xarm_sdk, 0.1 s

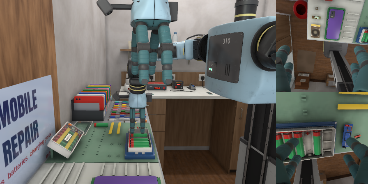R 378 -115 79, -2 -20 -98, -9 -98 20, 85, tips 19 -50 131, 19 52 131, -19 51 131, -19 -50 131. L 402 251 314, 0 0 -100, 0 -100 0, 112, tips 19 66 131, 19 -66 131, -19 -66 131, -19 66 131. Base. Camera 467 617 351, -12 -97 -20, -99 12 1
right.set_servo_cartesian([378.2, -114.9, 78.6, 168.6, 0.4, -5.3])
right.set_gripper_position(648)
right.move_thumb(18.8, -49.6, 131.3)
right.move_index(18.6, 51.8, 131.0)
right.move_middle(-18.6, 51.1, 131.3)
right.move_ring(-18.6, -50.5, 131.2)
left.set_servo_cartesian([402.3, 250.7, 314.2, 180.0, 0.1, 0.0])
left.set_gripper_position(850)
left.move_thumb(18.6, 66.1, 131.0)
left.move_index(18.6, -66.1, 131.0)
left.move_middle(-18.6, -66.1, 131.0)
left.move_ring(-18.6, 66.1, 131.0)
base.move(0.0, 0.0, 0.0)

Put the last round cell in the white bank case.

right.set_servo_cartesian([392.3, -130.5, 74.6, 169.8, 0.2, -5.3])
right.set_gripper_position(490)
right.move_thumb(18.8, -37.7, 121.3)
right.move_index(18.6, 39.2, 122.5)
right.move_middle(-18.6, 39.5, 122.8)
right.move_ring(-18.6, -38.5, 121.7)
left.set_servo_cartesian([402.2, 250.5, 314.3, 180.0, 0.0, 0.0])
